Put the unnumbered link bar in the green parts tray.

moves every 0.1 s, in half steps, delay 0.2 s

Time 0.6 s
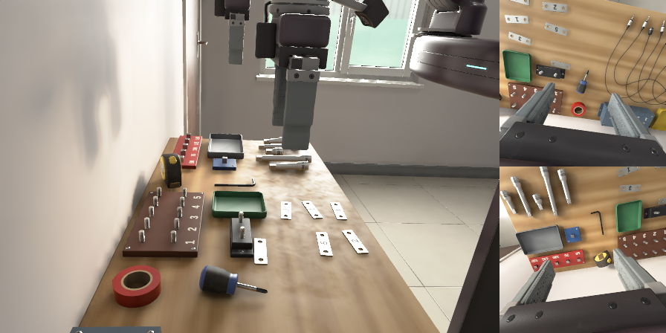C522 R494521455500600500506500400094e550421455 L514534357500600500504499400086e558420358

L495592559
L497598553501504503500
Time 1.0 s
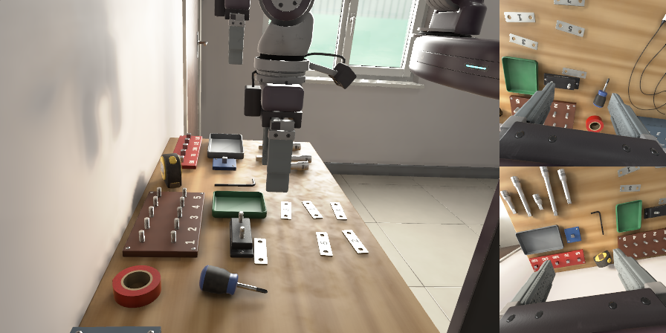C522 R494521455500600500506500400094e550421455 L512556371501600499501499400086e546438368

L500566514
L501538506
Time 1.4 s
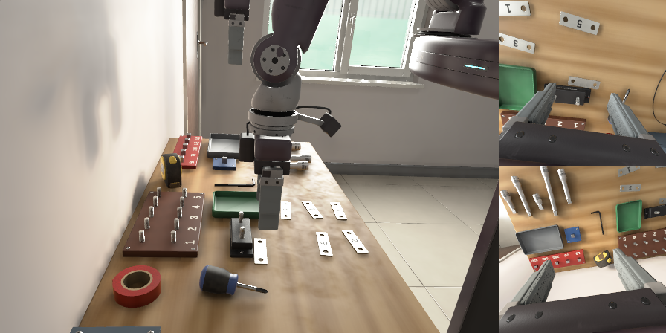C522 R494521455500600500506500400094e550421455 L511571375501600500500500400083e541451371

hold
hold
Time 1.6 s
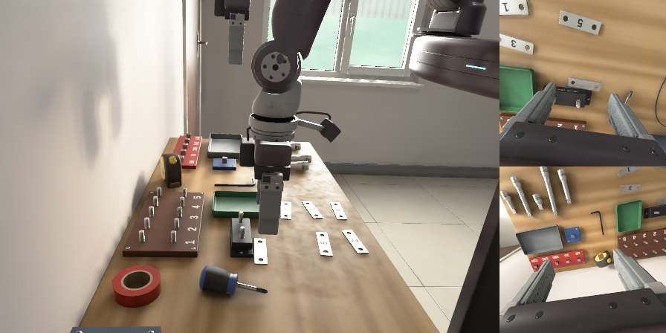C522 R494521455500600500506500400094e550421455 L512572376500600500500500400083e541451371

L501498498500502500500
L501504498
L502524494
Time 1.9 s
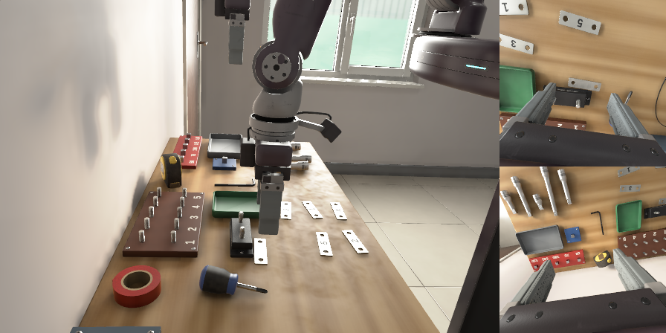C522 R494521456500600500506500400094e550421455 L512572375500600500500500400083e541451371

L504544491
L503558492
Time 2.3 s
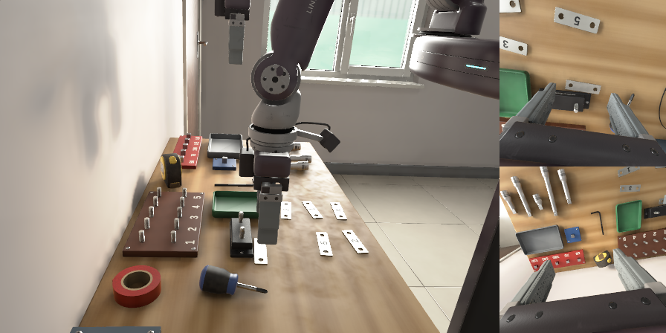C522 R494521455500600500506500400094e550421455 L512578374501600500499500400083e539459370

L502524501
L502510501
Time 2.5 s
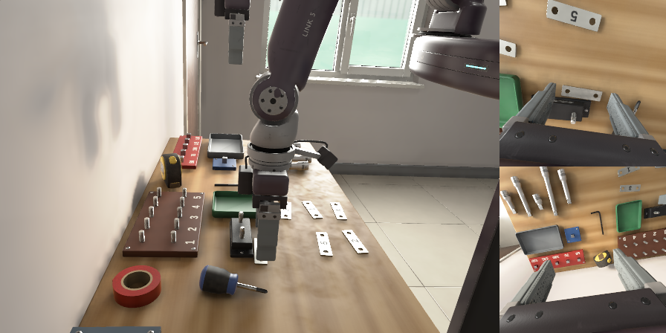C522 R494521455500600500506500400094e550421455 L512585374501600500499500400083e538464370

hold
L501500498500500500460
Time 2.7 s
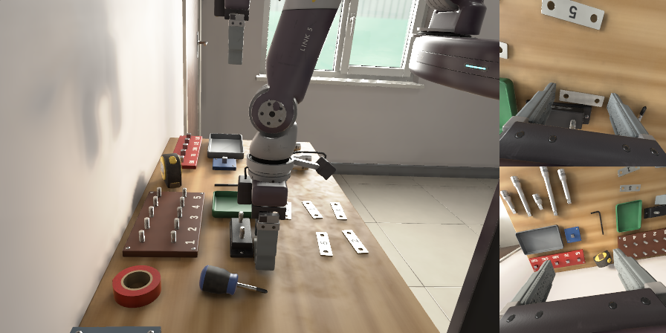C522 R494521455500600500506500400094e550421455 L512587374500600500499500400083e538465371

L501500498500500500460
L503500499500500500460
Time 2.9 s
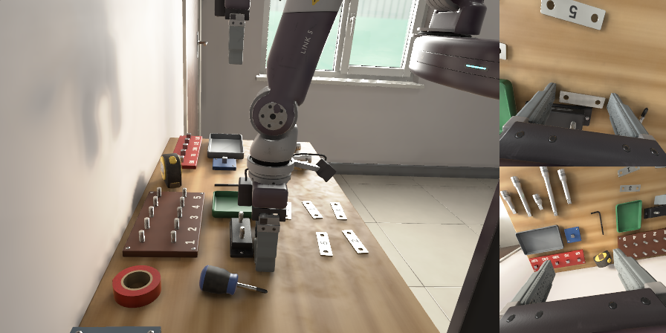C522 R494521455500600500506500400094e550421455 L512587374500600500499500400082e538465370

L503500499500500500490
L503500499500500500490
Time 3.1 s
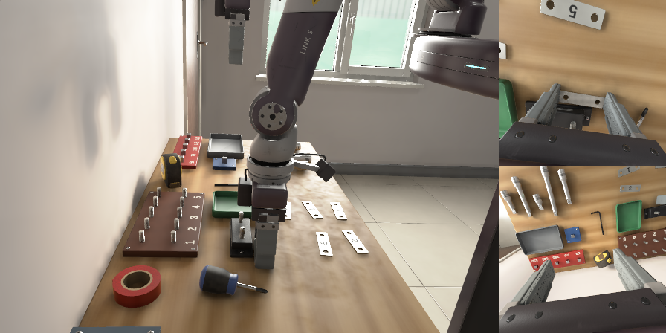C522 R494521456500600500506500400094e550421455 L512587374500600500499500400069e538465370

L503500499500500500490
hold
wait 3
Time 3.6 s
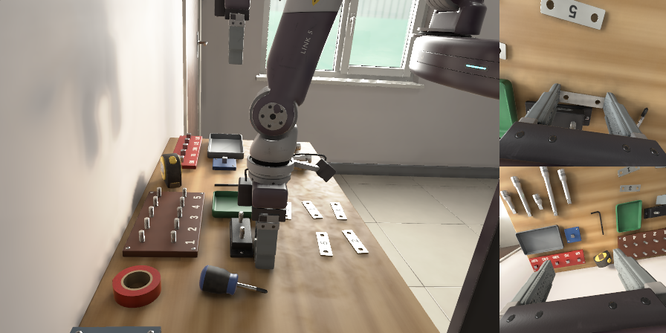C522 R494521455500600500506500400094e550421455 L512587374500600500499500400069e538465370

L501478498
L502456501
L497440512500508500500
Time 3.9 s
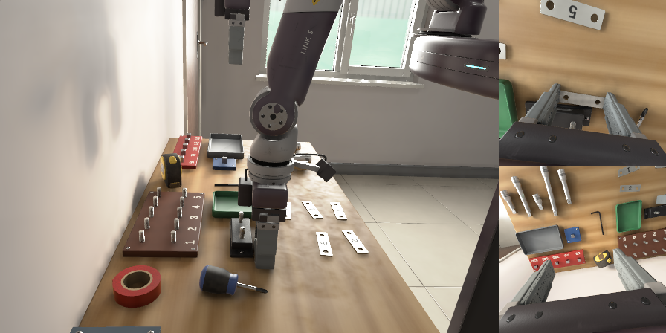C522 R494521455500600500506500400094e550421455 L512586374500600500499500400069e538464370

L494438524500518500500
L490450537500526500500
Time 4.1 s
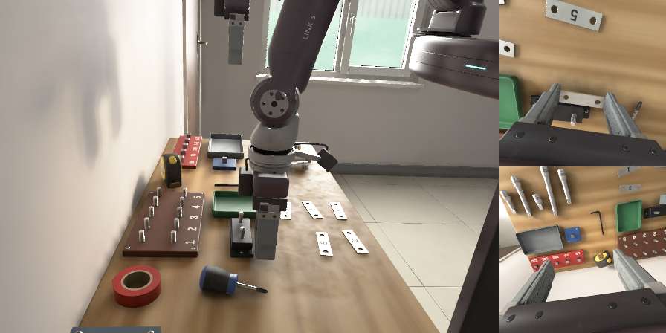C522 R494521455500600500506500400094e550421455 L511580375500600500497500400069e539458371

L488468545500532500500
L487482549500534500500
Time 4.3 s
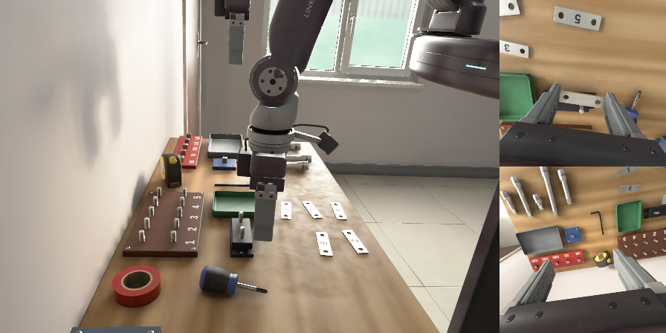C522 R494521455500600500506500400094e550421455 L510575377500600500490500400069e540455372

L484488550500534500500
L484492550501534498500
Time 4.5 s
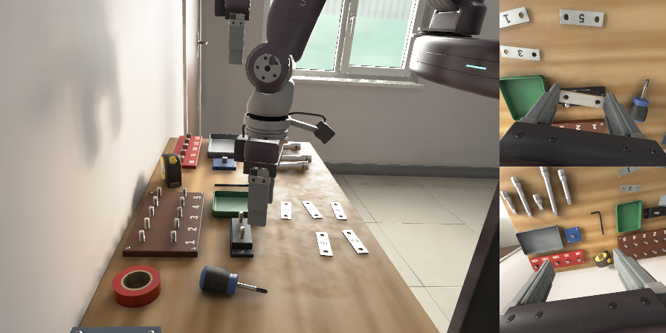C522 R494521456500600500506500400094e550421455 L509572384500600500475499403069e541453377

L487496549503536499500
L486498551502536501500
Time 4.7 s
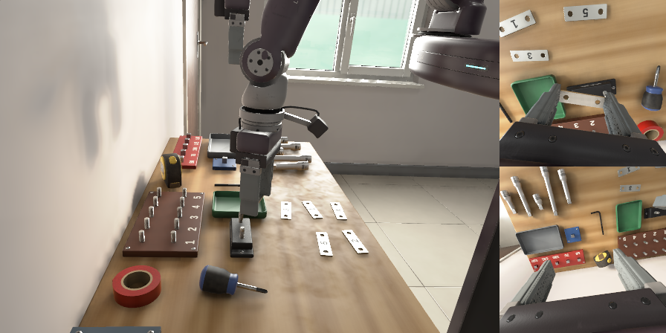C522 R494521456500600500506500400094e550421455 L507572388500600499466499406069e541453379

L487502549500534500500
L484506550502534501500
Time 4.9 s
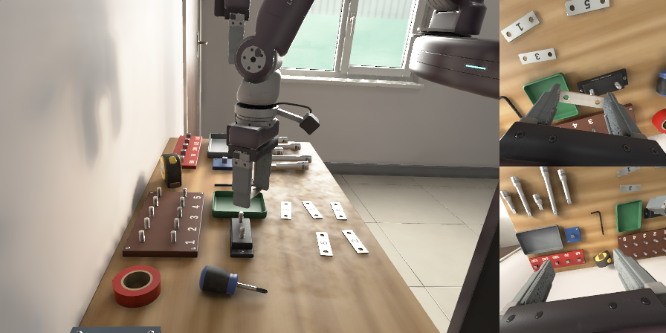C522 R494521456500600500506500400094e550421455 L505571395501600500451500413069e541455383

L486510548502534501500
L487516546502534501500
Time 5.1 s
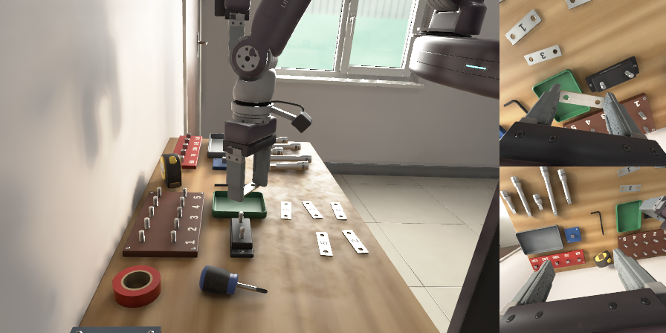C522 R494521456500600500506500400094e550421455 L504572400501600500440500420069e542458387

L488522545502532501500
L491528532501522503500
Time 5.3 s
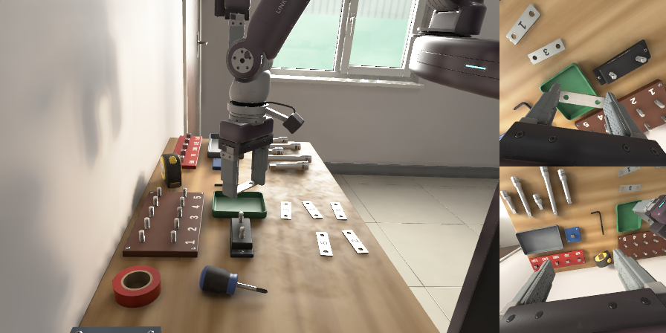C522 R494521456500600500506500400094e550421455 L502574405501600500430500429069e541461389

L495530518501514503500
L497518508
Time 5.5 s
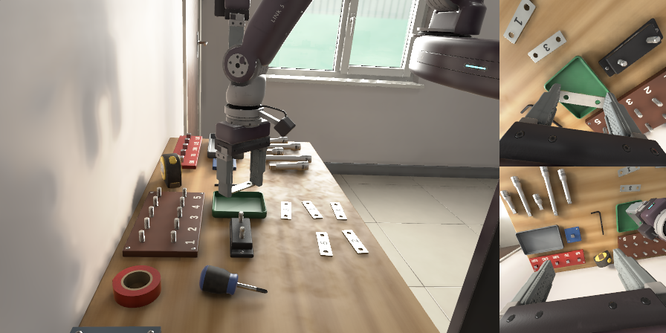C522 R494521456500600500506500400094e550421455 L501576409501600500425500434069e541464391

hold
L503498499500500500500
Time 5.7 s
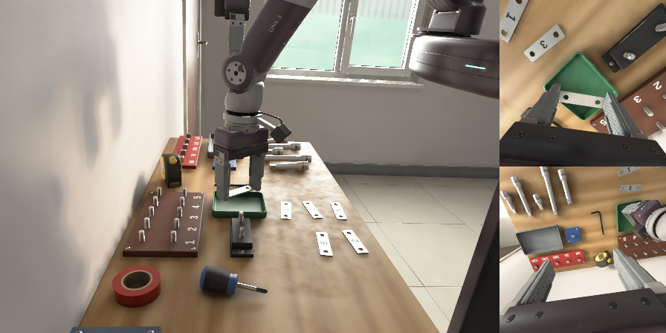C522 R494521456500600500506500400094e550421455 L500580411500600500422500438069e541469392

hold
hold
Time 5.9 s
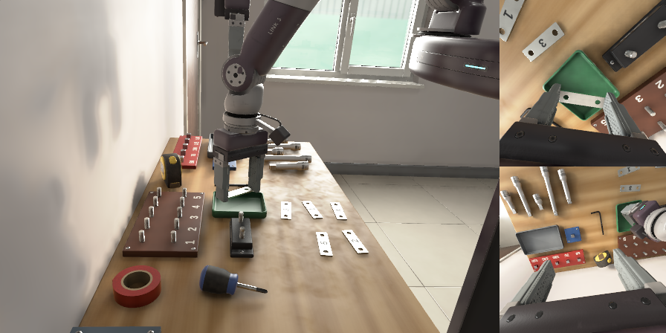C522 R494521456500600500506500400094e550421455 L500580411500600500422500438069e541469393

L501498498
hold
L502498497
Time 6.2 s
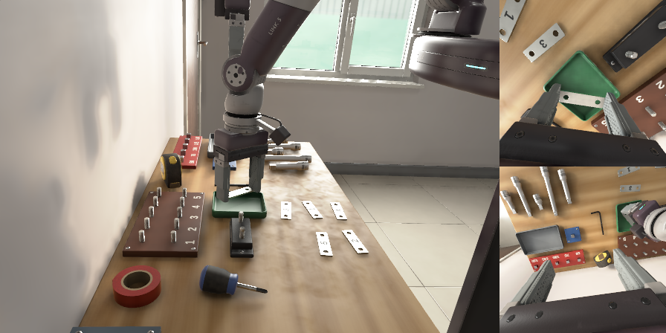C522 R494521456500600500506500400094e550421455 L500580411500600500422500438069e541469393

L502496497
hold
hold
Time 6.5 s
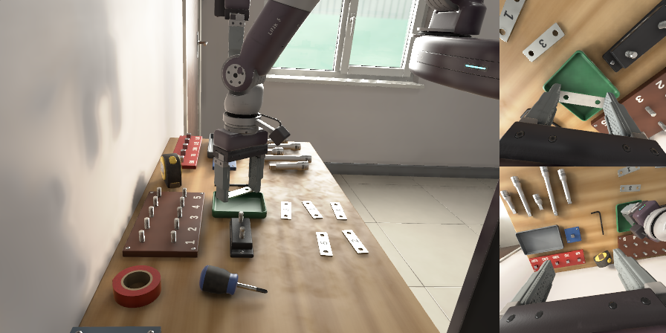C522 R494521456500600500506500400094e550421455 L500580411500600500422500438069e541469392

hold
L504516498
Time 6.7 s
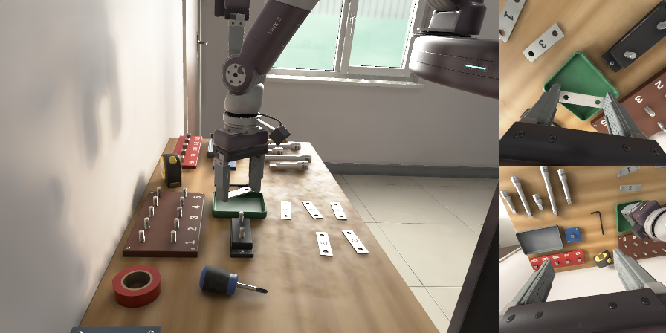C522 R494521456500600500506500400094e550421455 L500580410500600500422500438069e541468392

L506530499500498500500
L504530498
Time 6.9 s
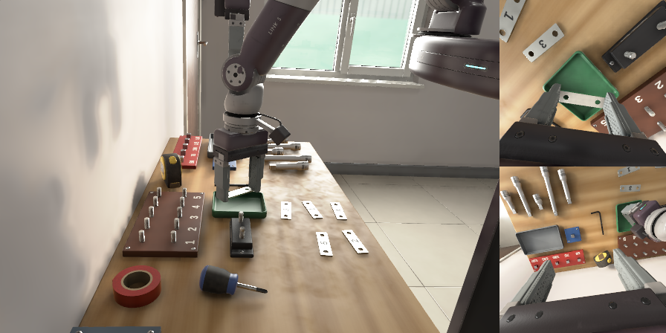C522 R494521456500600500506500400094e550421455 L500580411500600500422500438069e541468392

L501520498
L503510499
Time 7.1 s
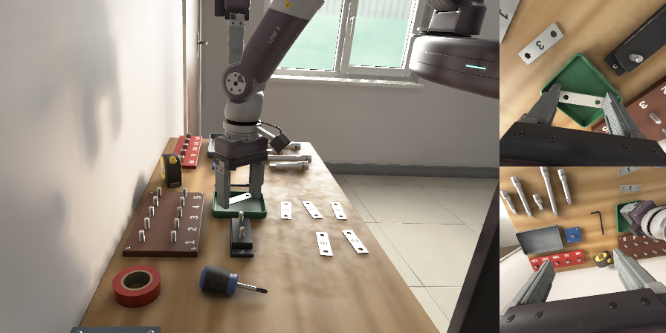C522 R494521456500600500506500400094e550421455 L501584410500600499423500437069e541473393

L503502499
hold
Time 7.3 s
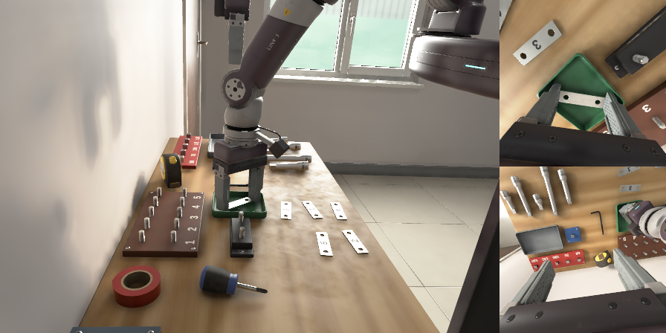C522 R494521456500600500506500400094e550421455 L501586410500600500423500437069e541474393

hold
L503498499500500500514
L503498499500500500504
